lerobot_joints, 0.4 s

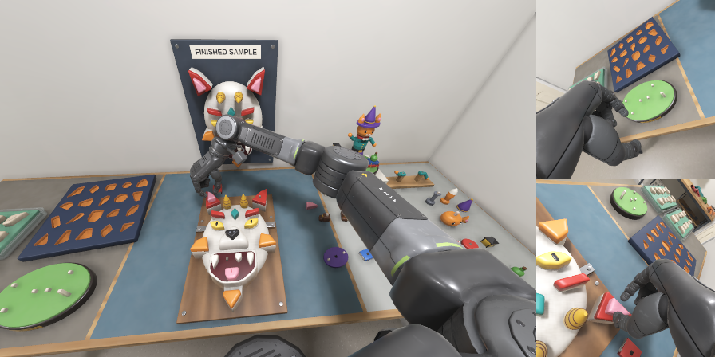R joints 81 16 -75 59 106 -73 -59, 551 -6 95, 0 0 -100, -11 99 0, 9, tips 15 30 124, 15 63 126, 7 44 74, -10 40 66, -21 39 60. L joints 86 118 -65 137 93 -67 23, 274 419 224, 0 0 -100, -100 0 0, 24, tips 15 -20 124, 15 -74 125, 6 -44 74, -10 -40 66, -21 -39 59. Torso joints 292. Base. Camera 90 -27 549, 69 -27 -68, -35 -94 2
{"right_j1.pos": 81.0, "right_j2.pos": 15.8, "right_j3.pos": -75.3, "right_j4.pos": 58.9, "right_j5.pos": 105.8, "right_j6.pos": -73.3, "right_j7.pos": -59.1, "right_grip.pos": 9, "right_thumb_x.pos": 15.0, "right_thumb_y.pos": 29.7, "right_thumb_z.pos": 124.1, "right_index_x.pos": 15.2, "right_index_y.pos": 63.1, "right_index_z.pos": 125.6, "right_middle_x.pos": 6.7, "right_middle_y.pos": 43.5, "right_middle_z.pos": 73.7, "right_ring_x.pos": -9.8, "right_ring_y.pos": 39.7, "right_ring_z.pos": 66.4, "right_little_x.pos": -21.3, "right_little_y.pos": 39.1, "right_little_z.pos": 59.6, "left_j1.pos": 86.2, "left_j2.pos": 117.7, "left_j3.pos": -64.5, "left_j4.pos": 136.6, "left_j5.pos": 93.1, "left_j6.pos": -67.0, "left_j7.pos": 22.6, "left_grip.pos": 25, "left_thumb_x.pos": 14.9, "left_thumb_y.pos": -19.5, "left_thumb_z.pos": 124.2, "left_index_x.pos": 15.2, "left_index_y.pos": -74.3, "left_index_z.pos": 125.0, "left_middle_x.pos": 6.3, "left_middle_y.pos": -43.7, "left_middle_z.pos": 74.3, "left_ring_x.pos": -10.0, "left_ring_y.pos": -40.0, "left_ring_z.pos": 66.1, "left_little_x.pos": -21.4, "left_little_y.pos": -39.1, "left_little_z.pos": 59.4, "t1.pos": 292.0, "forward.pos": 0.0, "left.pos": 0.0, "turn_left.pos": 0.0}

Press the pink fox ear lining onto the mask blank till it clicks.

{"right_j1.pos": 80.9, "right_j2.pos": 15.4, "right_j3.pos": -75.3, "right_j4.pos": 58.0, "right_j5.pos": 105.9, "right_j6.pos": -73.7, "right_j7.pos": -59.4, "right_grip.pos": 0, "right_thumb_x.pos": 15.0, "right_thumb_y.pos": 35.3, "right_thumb_z.pos": 124.2, "right_index_x.pos": 15.6, "right_index_y.pos": 54.9, "right_index_z.pos": 125.6, "right_middle_x.pos": 5.8, "right_middle_y.pos": 43.7, "right_middle_z.pos": 73.4, "right_ring_x.pos": -9.8, "right_ring_y.pos": 39.7, "right_ring_z.pos": 66.4, "right_little_x.pos": -20.6, "right_little_y.pos": 39.2, "right_little_z.pos": 59.7, "left_j1.pos": 86.2, "left_j2.pos": 117.7, "left_j3.pos": -64.5, "left_j4.pos": 136.6, "left_j5.pos": 93.1, "left_j6.pos": -67.0, "left_j7.pos": 22.6, "left_grip.pos": 25, "left_thumb_x.pos": 14.6, "left_thumb_y.pos": -19.5, "left_thumb_z.pos": 124.2, "left_index_x.pos": 15.6, "left_index_y.pos": -74.1, "left_index_z.pos": 125.2, "left_middle_x.pos": 6.3, "left_middle_y.pos": -43.7, "left_middle_z.pos": 75.0, "left_ring_x.pos": -10.0, "left_ring_y.pos": -40.0, "left_ring_z.pos": 65.3, "left_little_x.pos": -20.7, "left_little_y.pos": -38.6, "left_little_z.pos": 59.5, "t1.pos": 292.0, "forward.pos": -0.1, "left.pos": 0.0, "turn_left.pos": 0.0}
